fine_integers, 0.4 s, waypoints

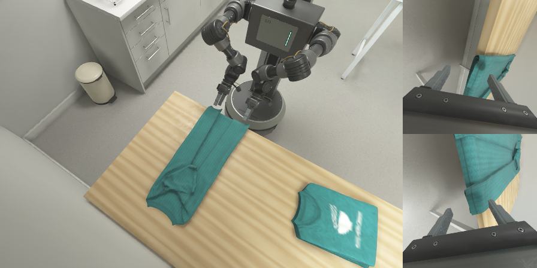R 567 -116 789, 77 0 -64, 64 0 77, 83. L 567 79 788, 77 0 -64, 64 0 77, 86. Base. Camera 1295 237 1937, -38 -25 -89, -53 85 -1
56697,-11628,78883,16988,16953,7988,8303,56714,7883,78845,17019,16987,7963,8604,0,0,0

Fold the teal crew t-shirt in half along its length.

60140,-11753,78320,16752,16693,8218,8703,60111,7953,78281,16784,16780,8193,8604,-13,0,1
